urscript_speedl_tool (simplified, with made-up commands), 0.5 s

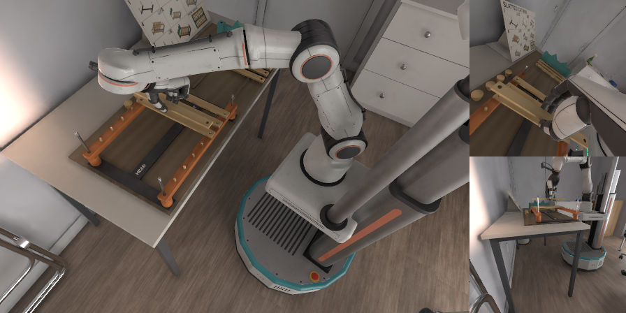R -165 666 617, 3 100 6, 48 -7 88, 22, tips 21 45 176, 33 88 178, 9 88 177, -14 60 80, -31 59 72. Base. Camera 1617, 7 84 54, 100 -8 0

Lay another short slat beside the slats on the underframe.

speedl(in_tool([0.001, -0.051, 0.100, 0.00, 0.00, 0.00]), a=5)
rq_move(242)
set_thumb([0.000, 0.000, 0.000])
set_index([0.000, 0.000, 0.000])
set_middle([0.000, 0.000, 0.000])
set_ring([0.000, 0.000, 0.000])
set_little([0.000, 0.000, 0.000])
set_base([0.000, 0.000, 0.000])
